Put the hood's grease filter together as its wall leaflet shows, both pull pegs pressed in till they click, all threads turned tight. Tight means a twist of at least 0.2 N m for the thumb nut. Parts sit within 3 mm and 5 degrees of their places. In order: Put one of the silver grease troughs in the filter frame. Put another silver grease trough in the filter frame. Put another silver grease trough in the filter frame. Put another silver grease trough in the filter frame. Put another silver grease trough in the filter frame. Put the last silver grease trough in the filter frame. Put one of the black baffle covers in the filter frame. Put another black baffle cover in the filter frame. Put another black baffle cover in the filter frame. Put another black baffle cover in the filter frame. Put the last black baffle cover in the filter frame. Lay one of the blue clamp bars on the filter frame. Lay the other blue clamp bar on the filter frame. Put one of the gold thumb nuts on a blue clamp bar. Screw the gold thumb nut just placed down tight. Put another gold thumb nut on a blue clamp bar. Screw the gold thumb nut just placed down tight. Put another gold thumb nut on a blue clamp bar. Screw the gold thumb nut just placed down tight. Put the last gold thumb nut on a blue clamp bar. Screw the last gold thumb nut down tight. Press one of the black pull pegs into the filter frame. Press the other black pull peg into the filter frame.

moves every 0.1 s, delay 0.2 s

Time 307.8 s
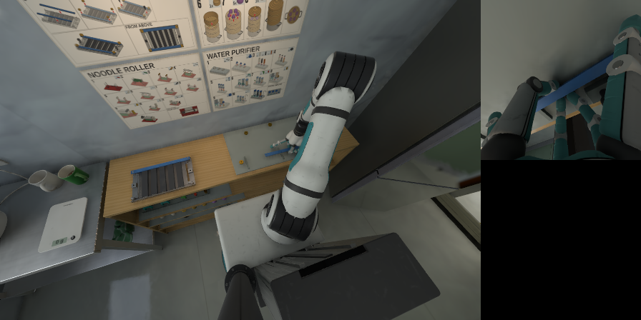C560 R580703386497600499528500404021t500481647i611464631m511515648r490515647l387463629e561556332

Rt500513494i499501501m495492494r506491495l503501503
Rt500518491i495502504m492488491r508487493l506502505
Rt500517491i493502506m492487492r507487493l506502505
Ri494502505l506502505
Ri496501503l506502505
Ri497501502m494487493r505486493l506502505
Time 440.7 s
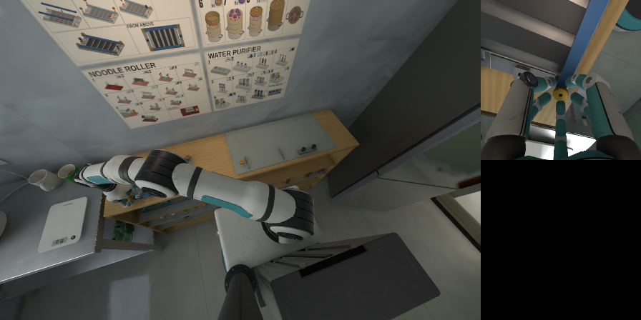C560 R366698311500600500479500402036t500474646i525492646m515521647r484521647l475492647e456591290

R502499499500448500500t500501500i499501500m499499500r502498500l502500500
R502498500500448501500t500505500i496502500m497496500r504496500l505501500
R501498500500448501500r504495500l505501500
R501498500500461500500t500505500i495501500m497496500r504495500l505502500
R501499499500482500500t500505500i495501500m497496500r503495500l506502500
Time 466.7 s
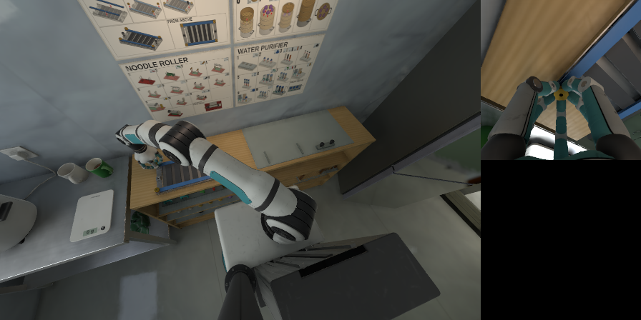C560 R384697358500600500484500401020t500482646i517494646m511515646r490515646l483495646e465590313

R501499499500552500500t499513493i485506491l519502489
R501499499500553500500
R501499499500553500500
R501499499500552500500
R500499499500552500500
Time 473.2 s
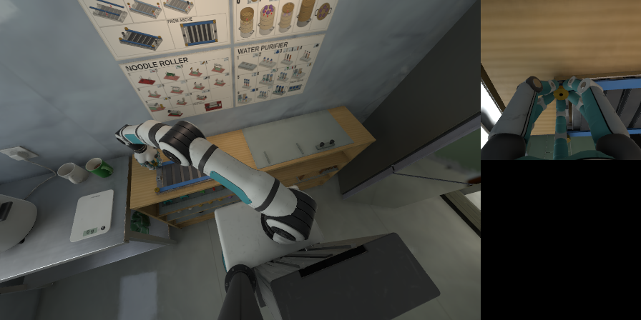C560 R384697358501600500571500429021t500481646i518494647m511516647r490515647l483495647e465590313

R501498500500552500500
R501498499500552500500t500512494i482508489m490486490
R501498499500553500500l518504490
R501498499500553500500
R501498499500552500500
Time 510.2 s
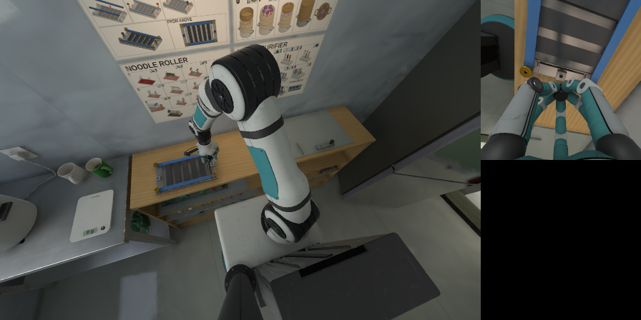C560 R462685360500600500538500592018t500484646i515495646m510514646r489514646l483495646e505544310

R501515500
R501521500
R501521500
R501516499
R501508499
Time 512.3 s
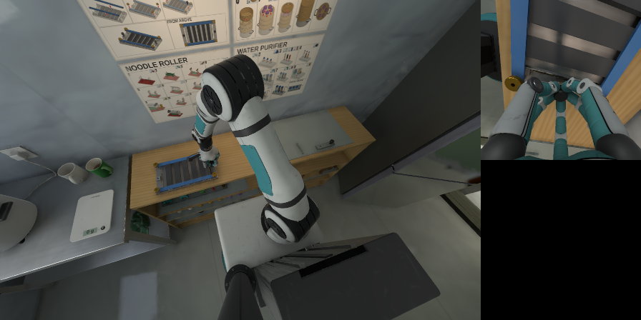C560 R462698360500600500538500592018t500484646i515495646m510514646r490514646l484494646e499551317

hold
R501498500t500512494i482506489m489485490r511485490l517506490
R501499500t500504498i494502497m496495497r504495497l506502497
Rt500499500i501500500m500501500r500501500l499500500
hold
Rm500500499r500500499
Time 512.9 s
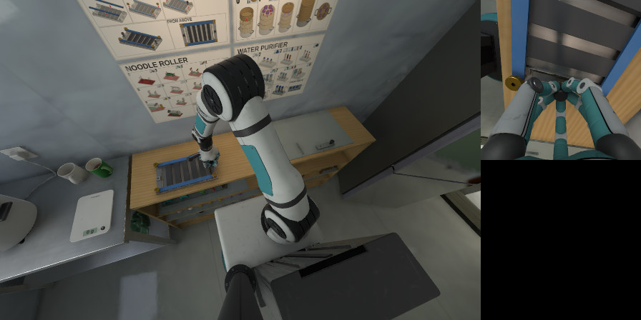C560 R462698360500600500538500592020t500483647i516494647m510515647r489515647l482494646e500551316

Rt500500499i500500499m500500499r500500499l500500499
hold
R501495499t500496500i504499500m502503500r498503500l497499500
R502489499t500493500i508498500m504505500r496506500l493498500
R505482500500501500500t500493500i507498500
R511477501500502500500t500496500r498502500l497499500
R522477504500505500500
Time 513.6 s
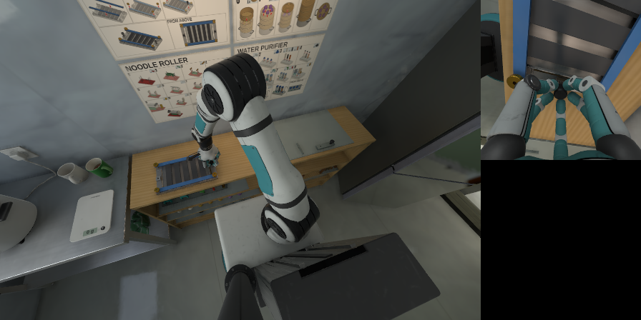C560 R462696360500600500538500592028t500478646i520493646m512518646r487518646l479493646e501550315

R535480507500507500500
R550487510500510500500
R560493511500513500500
R565497512500514500500
R567499513500514499500
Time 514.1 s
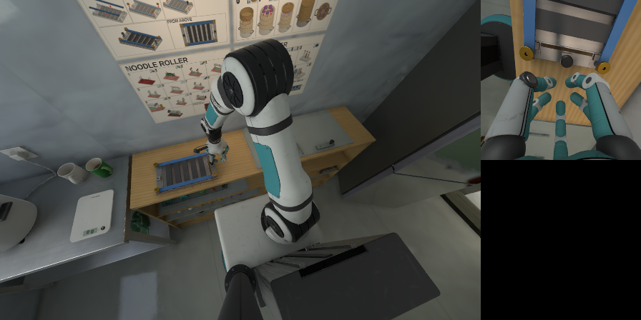C560 R480686364500600500550500586035t500474646i525492646m515520646r485521646l476492646e515541311

R568499513500514499500
R568499513500514499500
R568499513500515499500
R567499513500515499500
R567499513500514499500
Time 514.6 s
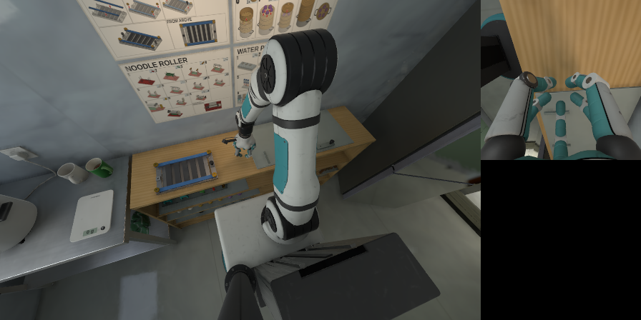C560 R515685370499600500571501570035t500474646i525492646m515520646r485521646l476492646e530539313

R568499513500514499500
R568499513500514499500
R568499513501515499500
R568499513501515499500
R568498514500514499500
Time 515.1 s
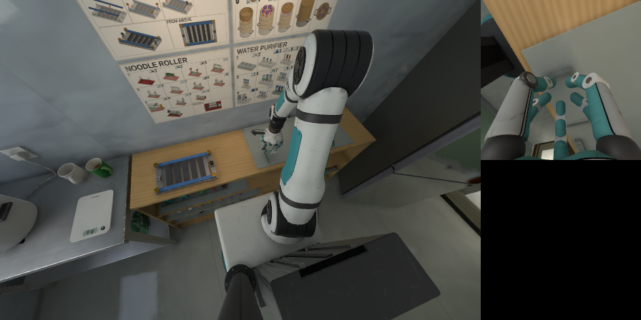C560 R547685376499600499586501551035t500474646i525492646m515520646r485521646l476492646e542540316

R567498514500514499500
R567499514500514499500
R567499513500514499500
R567499513500515499500
R567499513500515499500
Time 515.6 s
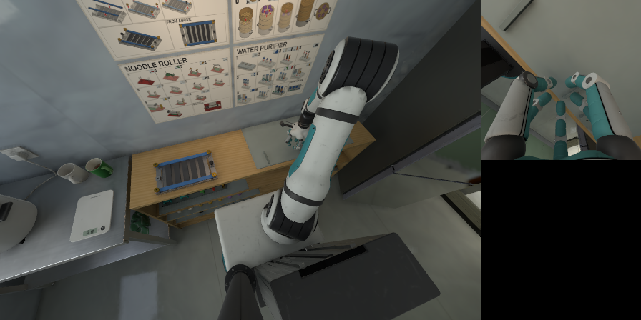C560 R587684384499600500597501523035t500474646i525492646m515520646r485521646l476492646e561548321

R567499513500514499500
R567498513500514499500
R565498512501514499500
R558499511501513499500
R549499509500511499500
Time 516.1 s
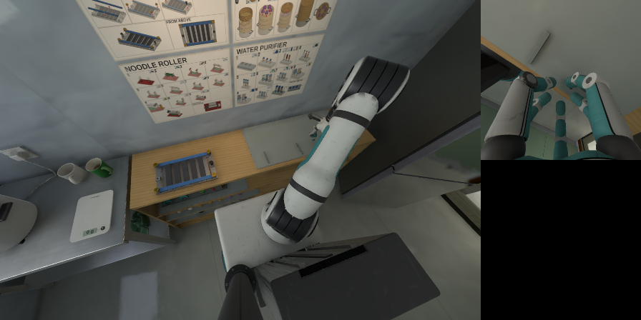C560 R623684391499600499600501496035t500474646i525492646m515520646r485521646l476492646e578560326

R536498506500508499500
R523498504500505499500
R510498501
hold
R500498499501500499500
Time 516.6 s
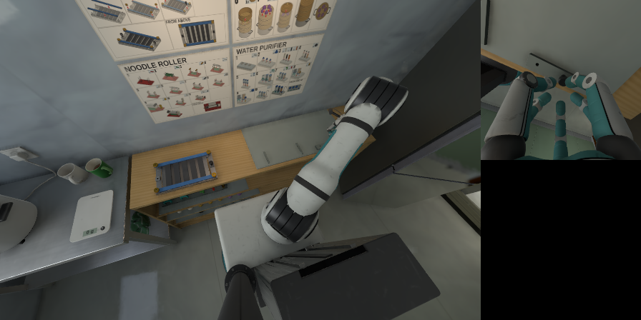C560 R643684394499600499598501481035t500474646i525492646m515521646r485521646l476492646e586570328

hold
hold
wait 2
R498499499
R497499499
hold
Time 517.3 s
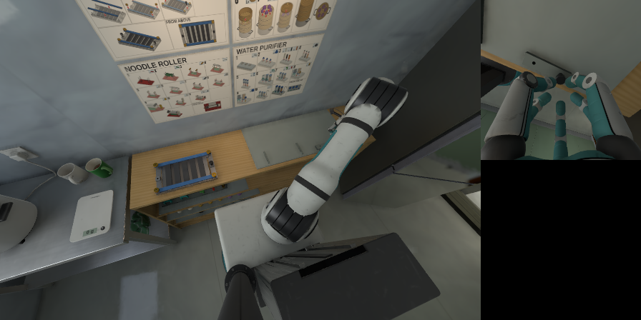C560 R644684395500600500598500481035t500474646i525492646m515521646r485521646l476492646e586570328

hold
hold
R500509498500502500500
R500519498500503500500
R500525499500503500500
R500524499500503500500
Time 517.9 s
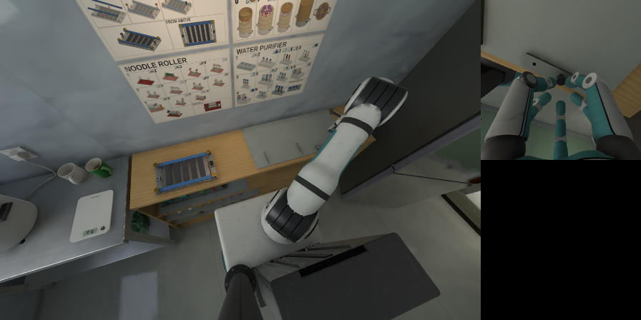C560 R644687394500600500598500479035t500474646i525492646m515521646r485521646l476492646e587572329

R499518499
R499511499
hold
R499501499
hold
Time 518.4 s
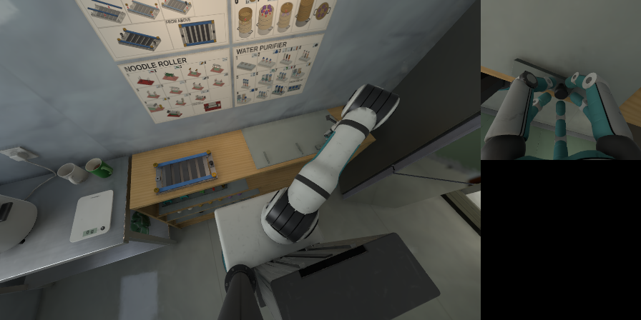C560 R644696394500600499597500476035t500474646i525492646m515521646r485521646l476492646e588577331

hold
Rt500501500i499500500m499499500
Rt500504500i496501500m498497500r502497500l503501500
hold
Rt500504500i496502500m497496500r503497500l504501500
Rt500504500i495502500m497496500r503497500l504501500
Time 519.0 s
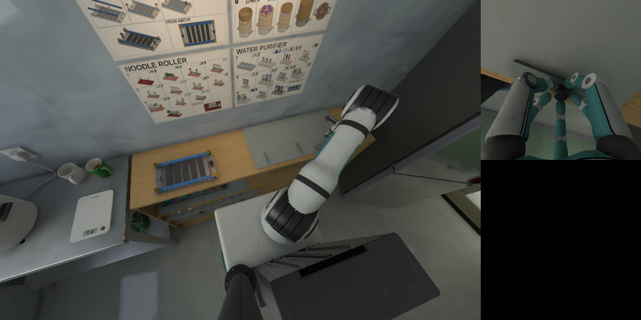C560 R643697395500600500597500476032t500476646i523492647m514519646r485519646l477492646e588577331

Rt500504500r503497500
Rt500504500i495501500m497496500r502497500l504501500
Rt500504500i495502500m497496500r502497500l504502500
Rt500499500i499500500m500500499r499500500l504502500
Rt500503498i495502497m497495497r503496498l504502498
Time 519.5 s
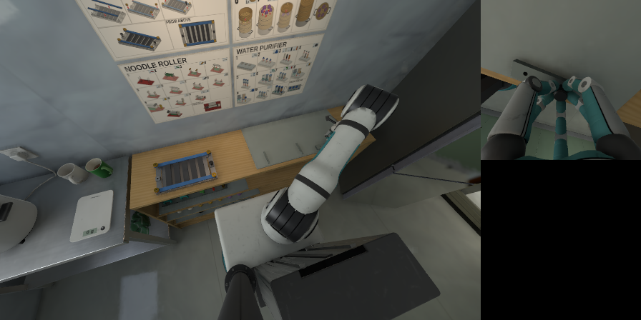C560 R644697395500600500597500476022t500481647i518494647m511515647r489516647l482494646e588577331

Rt500510494i486504491m491487491r508488492l512504492
Rt500515492i479507487m487482487r513483488l519506488
R500498499t500511494i483505490m490486490r510487491l515505491
R500496499
R500494499i484505491
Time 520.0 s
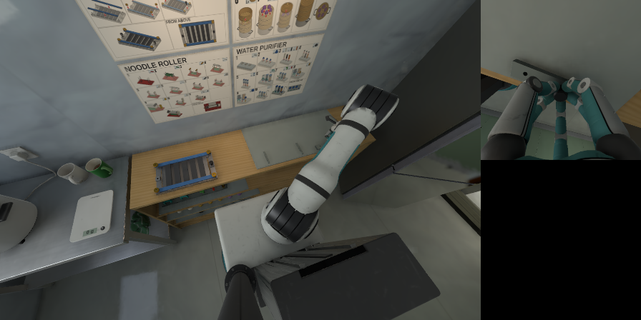C560 R644697395500600500597500476018t500483646i516495646m510514646r490514646l483494646e588577331

R499490499
R498487498
R491485497501498500500
R482485495500496500500
R468488492500494500500
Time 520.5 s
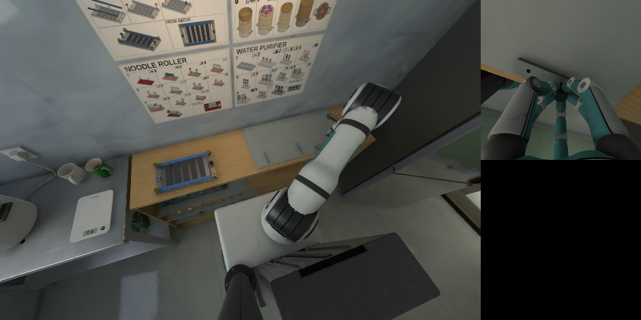C560 R643693394500600500597500476018t500483646i516495646m510514646r490514646l483494646e588575330

R456492489500491500500
R444495486500488500500
R438497485500487500500i486505492m490488492r507485491l515507491
R435498484500487500500
R434498483500487501500
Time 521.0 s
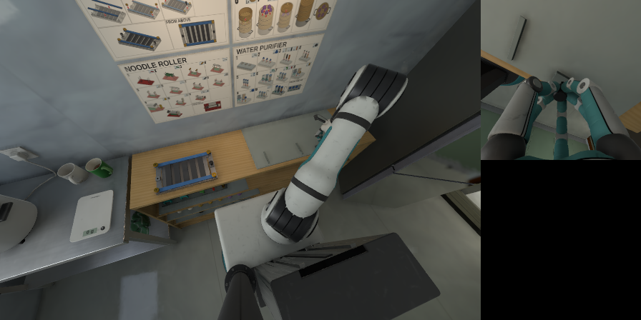C560 R621689390500600500600500492018t500483646i515495646m510513646r491516646l483493646e578561327

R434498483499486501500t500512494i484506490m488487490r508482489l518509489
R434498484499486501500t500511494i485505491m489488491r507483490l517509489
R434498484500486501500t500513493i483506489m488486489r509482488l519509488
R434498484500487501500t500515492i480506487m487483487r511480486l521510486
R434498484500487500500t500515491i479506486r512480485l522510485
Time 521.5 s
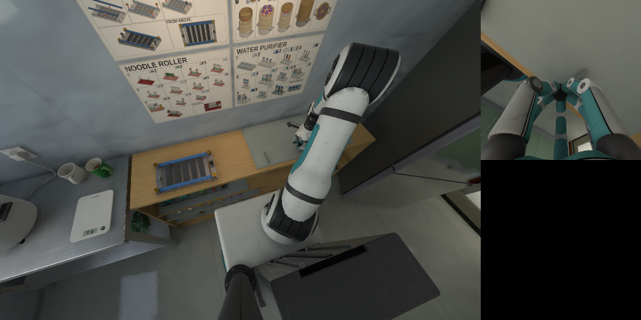C560 R582688381500600500598500520018t500483646i515496646m509513646r489514646l483493646e558547321

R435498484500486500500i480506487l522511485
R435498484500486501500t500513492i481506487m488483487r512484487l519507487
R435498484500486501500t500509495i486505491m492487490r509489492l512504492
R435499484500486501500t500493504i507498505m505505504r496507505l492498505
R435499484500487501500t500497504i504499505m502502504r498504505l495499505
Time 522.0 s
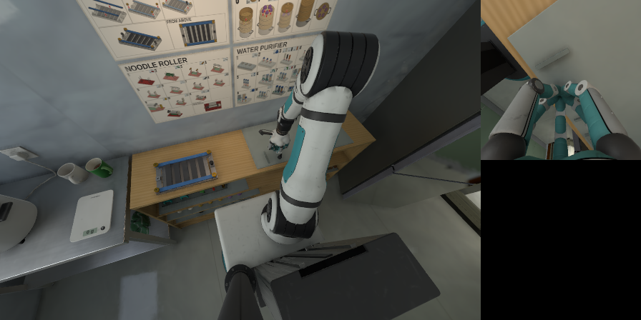C560 R550688374501600500591499542003t500490642i507497642m505508642r494507641l491497641e545541317

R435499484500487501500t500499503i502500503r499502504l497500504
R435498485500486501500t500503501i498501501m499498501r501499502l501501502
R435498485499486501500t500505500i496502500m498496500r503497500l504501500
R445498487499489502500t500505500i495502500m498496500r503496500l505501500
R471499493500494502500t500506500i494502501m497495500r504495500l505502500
